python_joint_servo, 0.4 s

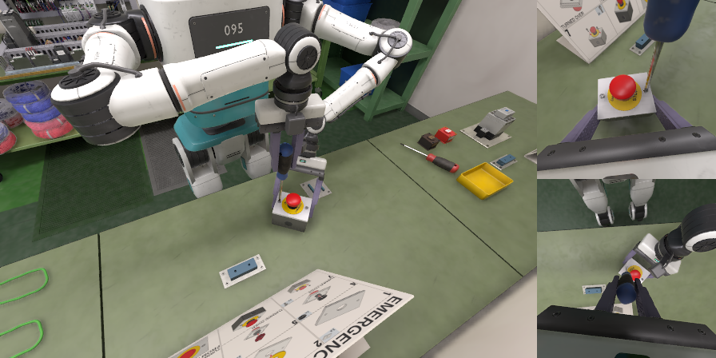R joints 93 16 -82 99 -86 98 -79, 409 -17 227, 0 0 -100, 31 95 0, 35. L joints 82 34 -119 118 -150 42 66, 429 20 31, 40 -44 -81, -74 -67 0, 101. Torso joints 379. Base. Camera 723 -274 638, -54 37 -76, 53 84 3
right.servo_j([1.625, 0.285, -1.436, 1.722, -1.496, 1.710, -1.381])
right.gripper.move(0.035)
left.servo_j([1.428, 0.596, -2.078, 2.054, -2.624, 0.735, 1.149])
left.gripper.move(0.101)
torso.move(0.379)
base.move(0.000, 0.000, 0.000)

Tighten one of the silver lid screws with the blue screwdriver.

right.servo_j([1.638, 0.288, -1.460, 1.725, -1.486, 1.690, -0.486])
right.gripper.move(0.000)
left.servo_j([1.427, 0.595, -2.079, 2.052, -2.625, 0.734, 1.150])
left.gripper.move(0.091)
